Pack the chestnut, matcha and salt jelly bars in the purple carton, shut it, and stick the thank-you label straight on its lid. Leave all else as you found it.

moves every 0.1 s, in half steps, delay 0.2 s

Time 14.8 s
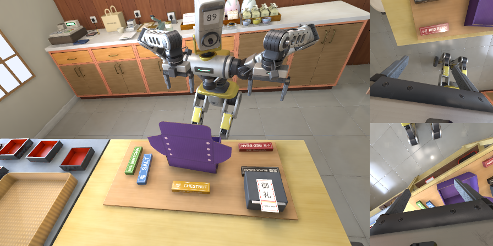C542 R481614430500600500589500455110e445572491 L567616403500600500411500545110e617581452

hold
R500494500 L500494500
R500480500e500482500 L500480500e500482500
R500464500e500464500 L500464500e500464500
R500458500e500456500 L500458500e500456500
R500462500e498458501 L500462500e502460499
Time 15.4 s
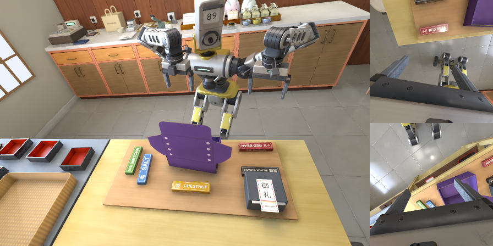C542 R481609430500600500589500455110e445568491 L567612403500600500411500545110e616577452

R500474500e498468501 L500474500e502470499
R500490500 L500490500
L500498500
hold
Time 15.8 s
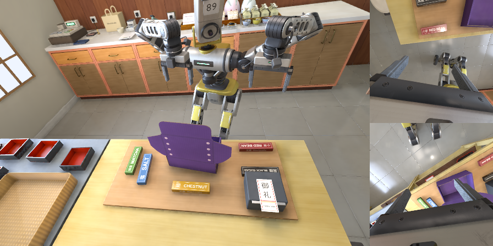C542 R481604430500600500589500455110e444562491 L567606403500600500411500545110e617571452

hold
hold
R500498500 B499500502
B494500513
B485500530
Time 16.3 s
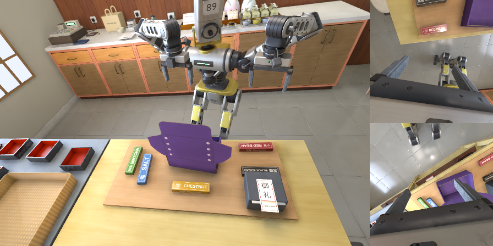C542 R481604430500600500589500455110e445562491 L567606403500600500411500545110e617571452

L505500502 B477499547
R505498502 B471498558
B469498562
B471499559
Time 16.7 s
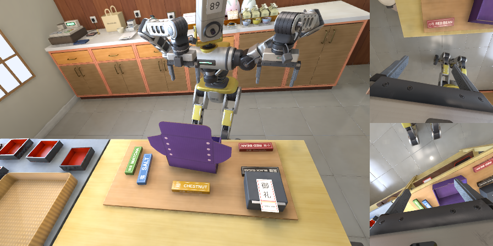C542 R494603432500600500593500464110e453562489 L582606415500600500407500536110e628571472

B476499550
B483499536
B491499519
L497500497 B503500508
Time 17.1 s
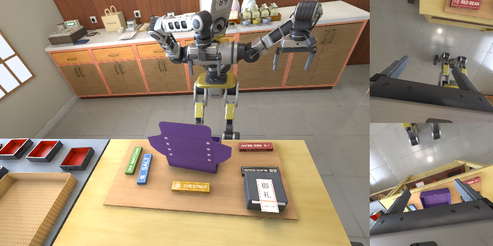C542 R514603440500600500598500480110e463562488 L604606437500600500402500520110e639571499

R497502497 B516500508
B530501516
B541501525
B551501532
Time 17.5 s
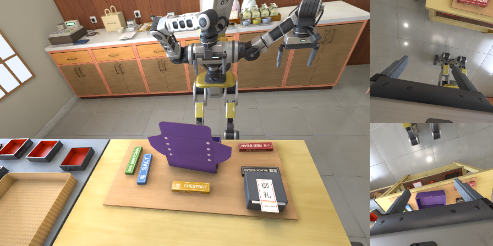C542 R516603437500600500599500484110e463562481 L606606437500600500401500516110e639571497

B558502537
L500500500 B561502539
B561502539
B558502537
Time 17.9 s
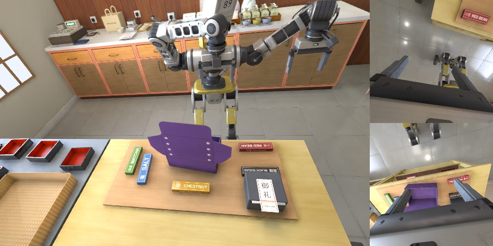C542 R524603413500600500600500494110e467562450 L613606422500600500400500506110e640571485

B553502533
B544502527
B532501520
B518500512
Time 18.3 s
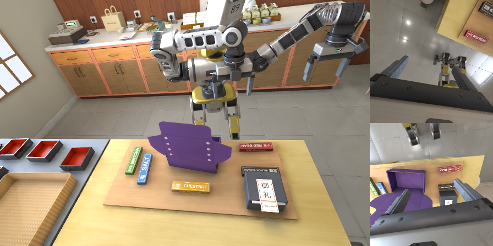C542 R535604388500600500600500504110e474562420 L623606407500600500400500496110e642571473

L499498503 B506500503
B500500492
B499500480
R497500499 L499500496 B500500467
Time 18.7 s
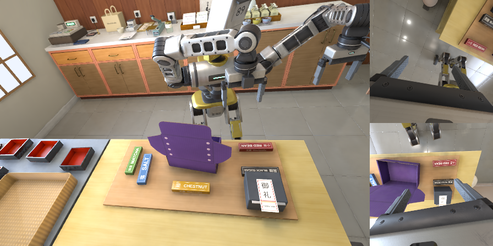C542 R538603381500600500600500507110e475562415 L625606403500600500400500493110e643571469

B500500455
L497500499 B500500445
B501500437
R498500501 B501500431
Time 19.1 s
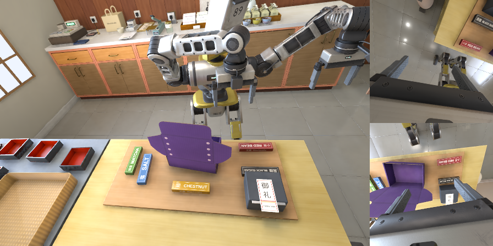C542 R526603381500600500600500496110e466562423 L616606392500600500400500504110e640571455

L499500498 B500500427
B500500424
B500500424
B500500427
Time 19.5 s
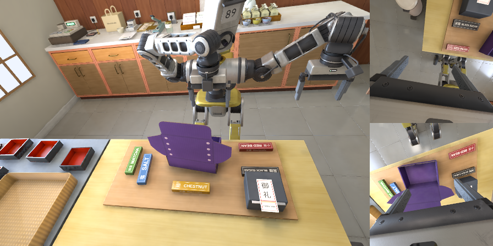C542 R505603384500600500597500475110e455562437 L595606376500600500403500525110e631570431

B500500432
B500500438
B500500446
B500500457
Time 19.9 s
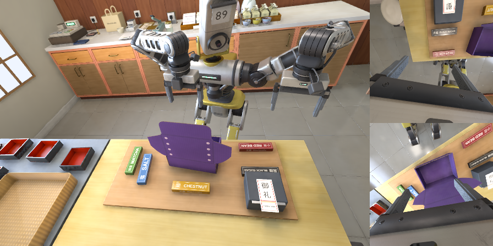C542 R484603391500600500589500455110e447562454 L570606364500600500411500545110e618570410

R502500499 B500500469
L503500501 B500500481
hold
R502500499 L503500501
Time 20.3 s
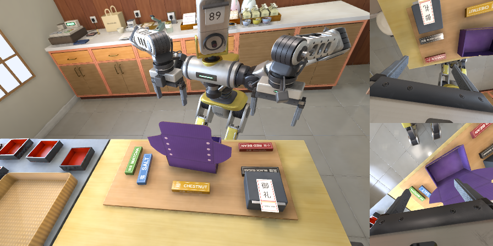C542 R474603397500600500583500444110e445562462 L555606360500600500417500556110e610570402

hold
hold
hold
R488512496500516500460 L500500500500500500460
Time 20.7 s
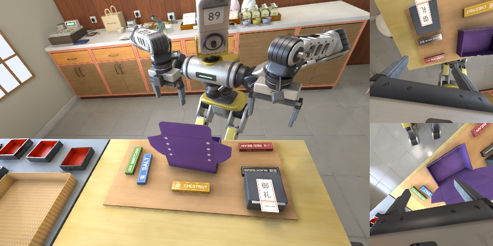C542 R474603397500600500583500444110e445562462 L555606360500600500417500556110e610571402

R474524492500532500460 L500500500500500500460
R462536488501548497460 L500500500500500500460
R453544487501558497482 L500500500500500500479
R450548486501564497500e484508502
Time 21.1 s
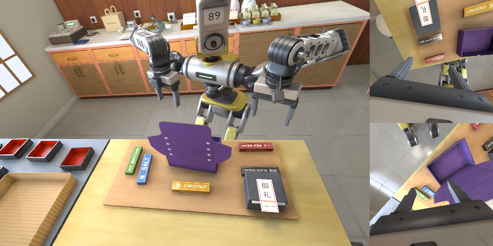C542 R470607396500600500573500431056e442563462 L555606360500600500417500556064e611571402

R450546486501564497500e488508502
R450546486501564497500e485510501
R448546484499564498500
R449546486499564498500
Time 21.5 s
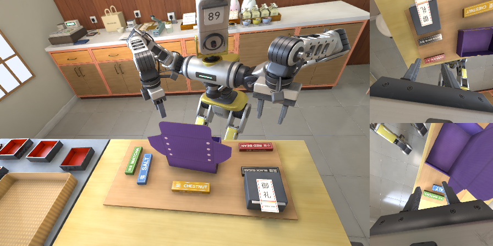C542 R459617393503600501533500406052e439566462 L555606360500600500417500556053e610571402

R449548486499564498500
R450548486501564497500e476526493
R450548486502566499500e476530492
R452548485500566500500e475532490
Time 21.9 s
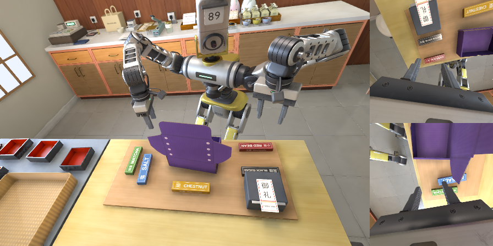C542 R448628389504600499485500401052e434570461 L555606360500600500417500556053e611571402

R454548484501564502500e475536490
R454550484503564501500e478538486
R457552486503564501500e482538485
R459552485501564502500e485538486
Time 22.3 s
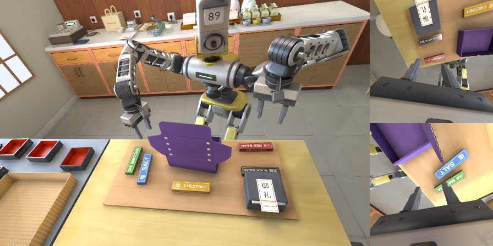C542 R438638386504600498440501420052e429578458 L555606360500600500417500556053e611571402

R459552485501564502500e486540484
R456552484503564501500e490542482
R457552486503564501500e495540479
R459552485503562503500e497544480
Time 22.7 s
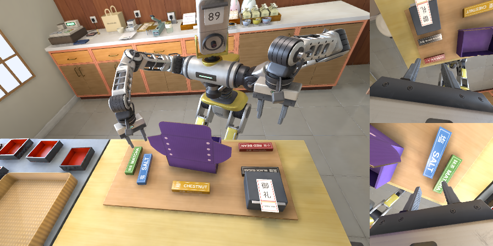C542 R428650383502600499409502458052e426587455 L555606360500600500417500556053e611571402

R461548486501558504500e496544482
R469536490501546502500e501530485
R479522495501530502500e503518490
R490510497501514502500e502508495
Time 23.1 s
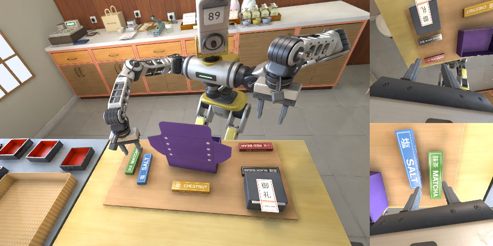C542 R419661380500600500400500501052e426595450 L555606360500600500417500556053e611571402

R497504499500504500500
hold
hold
R503516501
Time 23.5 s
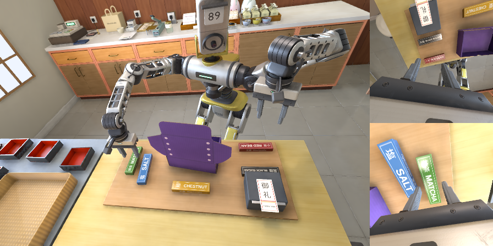C542 R417663379500600500401500511052e426596450 L555606360500600500417500556053e611571402

R503530501
R503536501
R501530502
R501528502
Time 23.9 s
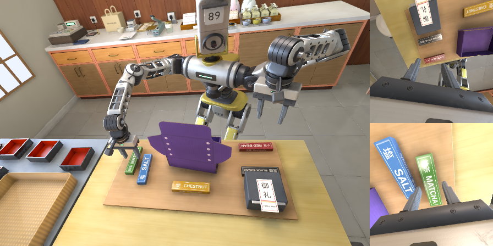C542 R418667379500600500401500511052e426598450 L555606360500600500417500556053e611571402

R500524500
R500514500
hold
hold
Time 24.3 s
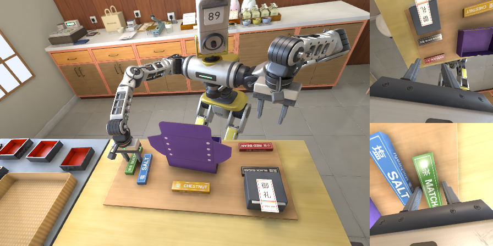C542 R418672380500600500401500511052e425601449 L555606360500600500417500556053e611571402

R500500500500500500497
R500500500500500500496
hold
R500498500500500500497
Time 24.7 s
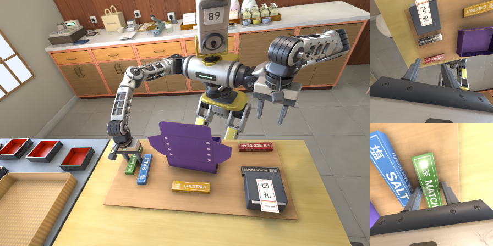C542 R418673380500600500401500511048e425601449 L555606360500600500417500556053e611571402

hold
R500500500500500500497
hold
R500500500500500500497
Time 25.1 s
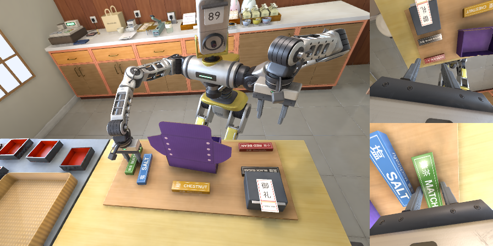C542 R418672380500600500401500511042e425601449 L555606360500600500417500556053e611571402

hold
R500500500500500500497
hold
hold
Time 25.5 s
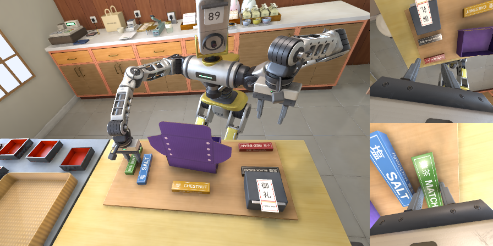C542 R418672380500600500401500511037e425601449 L555606360500600500417500556053e611571402

R500496500 L497502497500502500500
R500478500500500500497 L485516482499510503500
R501458504500498500496 L470532462498518507500
R512446515498492501508 L452550441495530510500
R527444529497480499500 L436562427494538513500
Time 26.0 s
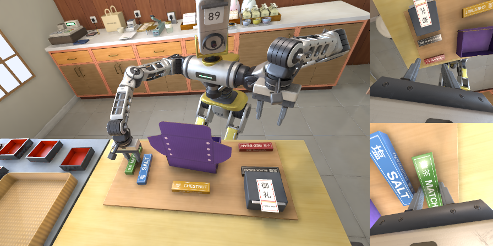C542 R418669380500600500401500511036e425598450 L553608357499600500420499560053e609571399

R550446546495464498508 L425570425493542515500
R570452560495452498500 L418576429493544515500
R586456563495444498500 L411578440493546517500
R597460553495440498500 L405578453494544519500
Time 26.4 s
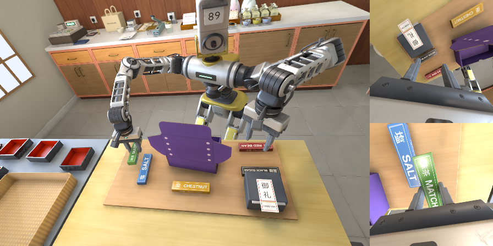C542 R426658387501600497400500491035e420587461 L539622342489599498441495580053e598575388

R606466531498438501500 L400578469494542519500
R611470510499440503500 L397576483493542517500
R613480490501442504500 L395576497496540518500
R612486474502444506500 L393576510494540519500
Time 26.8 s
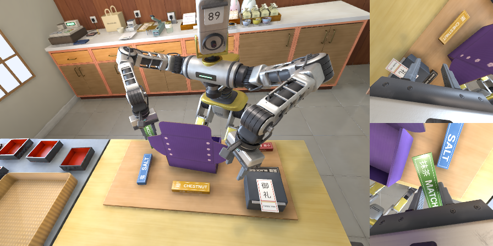C542 R447650397502600495414499449035e421581465 L518639333476597500470493595053e585581377

R611494461504446505500 L398574523492540520500
R607500456504448505500e576508427 L410566534490538520500
R603508455503452503500e580514432 L433550532491530516500
R597510455503454501500e576524439 L455534524493520511500
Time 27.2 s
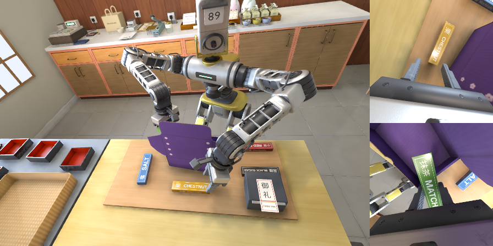C542 R471647391500600498443498418035e435581450 L496655336464593505501495600053e575590371

R575510465504464499500e561524455 L475516513
R551508476501476497500 L493504505499502503500
R524504489499488498500 L498498501
hold
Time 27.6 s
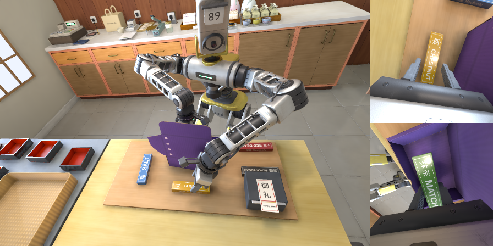C542 R490649382500600500470500405035e449586440 L488662340459591506513500599053e572593370

L500500500
R500500500
hold
hold
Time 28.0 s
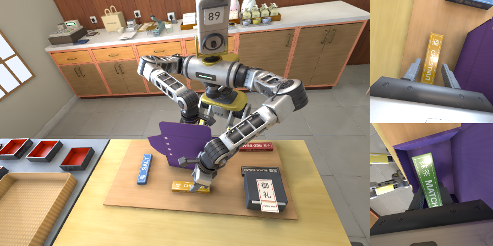C542 R492650382500600500473500404035e449586440 L488662340458591506513500599053e572593370

R500522500 L500516500
R502546499 L500530500
R501564497 L500536500
R499568498 L500532500
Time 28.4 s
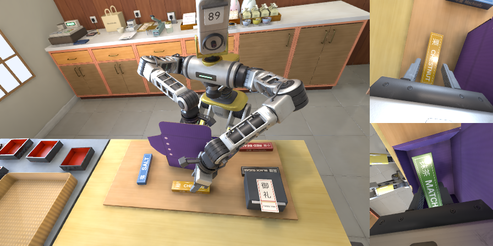C542 R492653382500600500473500404035e449588439 L488664340458591505513500599053e572594370

R500564500 L500528500e493504498
R501554502 L500524500e492498501
R500540500 L500512500e494498500
R500526500
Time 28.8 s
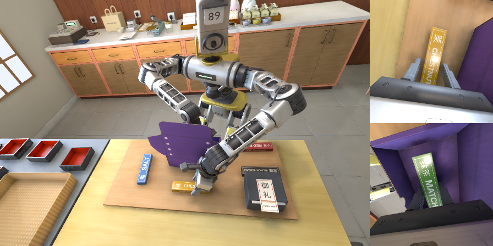C542 R492667381500600500473500404035e449595436 L488670340458591506513500599053e570595369

R500512500
R500504500501500502500
hold
hold
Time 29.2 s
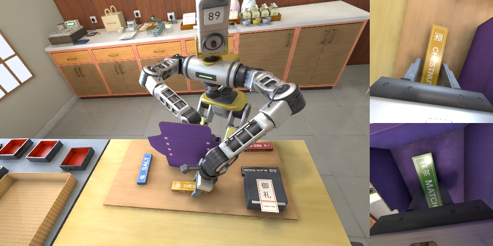C542 R492672381500600500473500404035e449597436 L488671340458591506513500599053e570595369

R498500501500500500517 L500500500500500500497
hold
L500500500500500500497
hold
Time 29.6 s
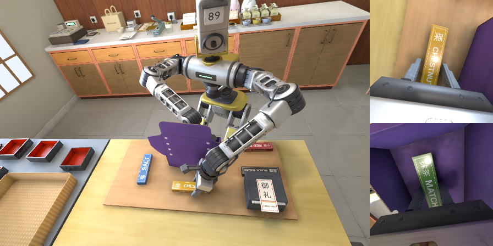C542 R492672381500600500473500404052e449597436 L488671340458591506513500599050e570595369

L500500500500500500497
hold
L500500500500500500497
hold
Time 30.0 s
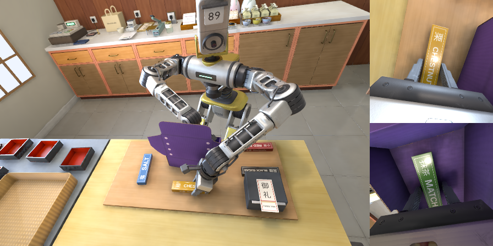C542 R492672381500600500473500404052e449597436 L488671340458591506513500599044e570595369

L500500500500500500497
hold
L500500500500500500497
hold
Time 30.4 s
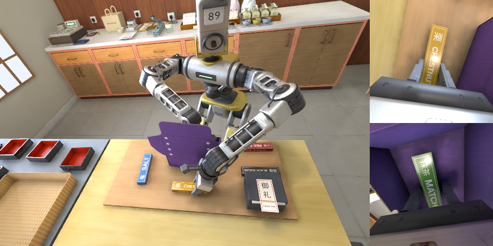C542 R492672381500600500473500404052e449597436 L488671340458591506513500599037e570595369

R500496500 L500496500
R500474500 L500480500
R498448501500502500500 L504460499
R491436503496506499500 L524452489500502494500
R481438507490514497500 L550452478500502489500
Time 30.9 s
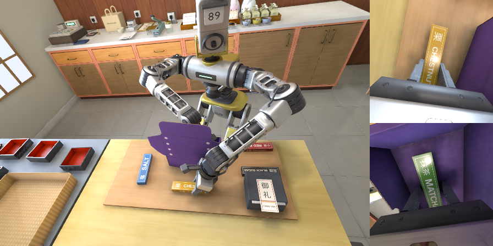C542 R492668381500600500473500404052e449594437 L488669340458591506513500599037e571594370

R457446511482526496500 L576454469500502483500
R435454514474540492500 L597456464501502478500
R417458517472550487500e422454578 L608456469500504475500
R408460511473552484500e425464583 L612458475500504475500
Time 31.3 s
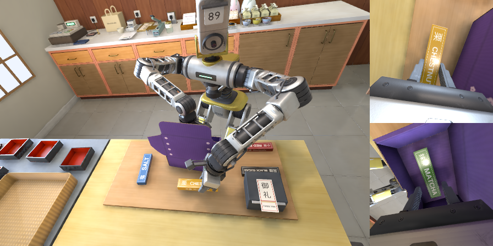C542 R485655383501599489459491409052e438584446 L501658335467594506515498599037e577589372

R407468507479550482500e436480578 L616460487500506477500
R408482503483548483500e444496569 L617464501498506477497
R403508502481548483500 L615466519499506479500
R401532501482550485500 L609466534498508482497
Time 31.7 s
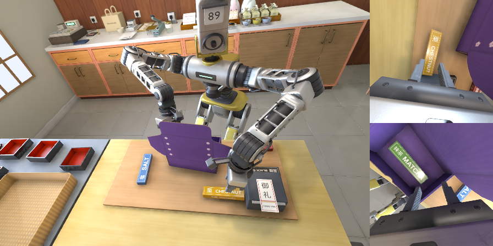C542 R466648385506595470427484434052e424580463 L526649330485599507518496598035e588585376

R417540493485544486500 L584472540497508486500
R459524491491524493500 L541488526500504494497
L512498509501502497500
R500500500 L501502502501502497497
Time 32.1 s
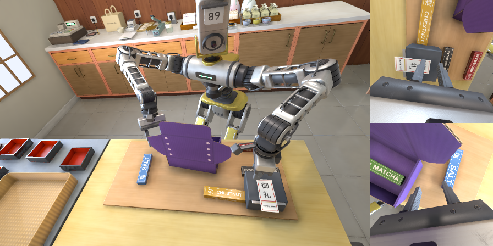C542 R447654384504590457408487464052e416583471 L545642337495600505522496597027e602585383

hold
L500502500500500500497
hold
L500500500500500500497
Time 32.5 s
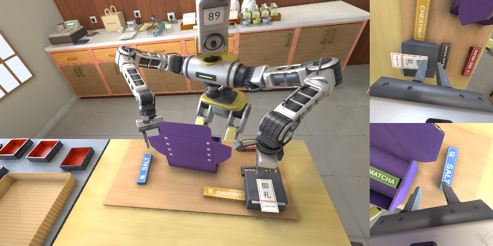C542 R447654384503590457407486465052e416583471 L546643338497600506523495597021e601585383

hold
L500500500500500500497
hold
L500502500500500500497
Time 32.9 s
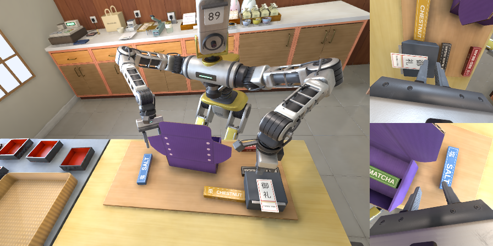C542 R447654384503590457407486465052e416583471 L546643338496600506523495597015e601585383

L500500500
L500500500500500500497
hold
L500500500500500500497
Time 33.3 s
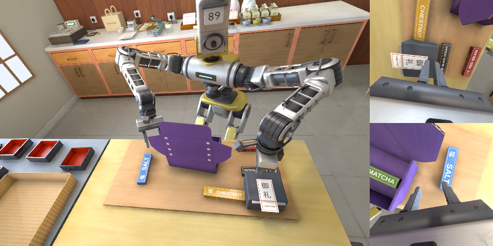C542 R447654384503590457408486465052e416583471 L546643338496600506523495597007e601585383

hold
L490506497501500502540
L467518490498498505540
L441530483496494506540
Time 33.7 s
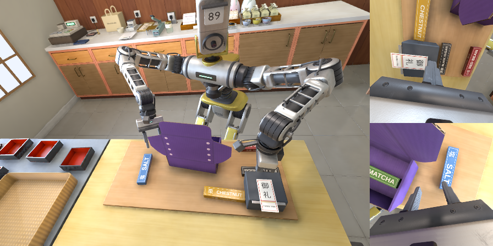C542 R447654384503590457408486464052e416583471 L546643338496600506523495597000e601585382

L422538477496490508512
L414544473497492510500
L417556476498498511500
L424558484498502513500
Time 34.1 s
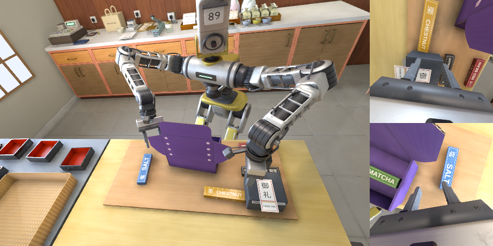C542 R447654384503590457408486465052e416583471 L532650333491600504518498598052e589585377

L437548497501504515500
L455530503501504515500
L478514504
hold
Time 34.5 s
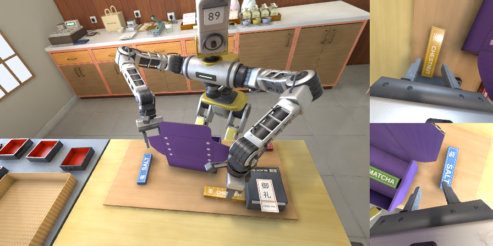C542 R447654384503590457408486465052e416583471 L517661331482598504520500598052e581590373

hold
hold
L500516500
L500532500
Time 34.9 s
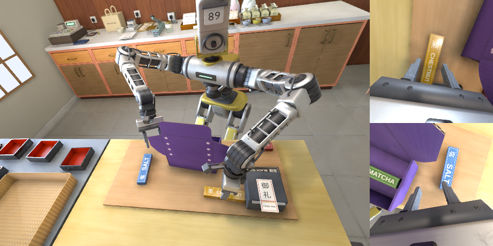C542 R447654384503590457408486464052e416583471 L516662331480598504520500598052e582590373

L500536500
L500530500
L500528500
L500524500
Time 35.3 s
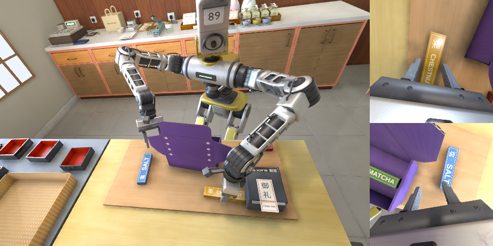C542 R447654384503590457408486465052e416583471 L515669331480598504520500598052e581593371

L500514500
hold
hold
L500498500501500502497
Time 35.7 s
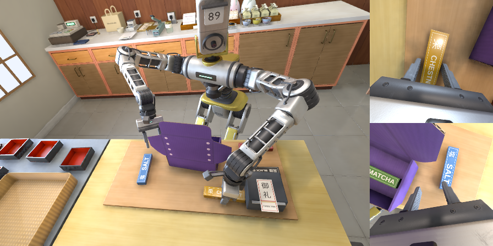C542 R447654384503590457408486465052e416583471 L515672331480598504520500598052e580594371

L500498500501500502496
L500500500500500500497
hold
L500500500500500500497
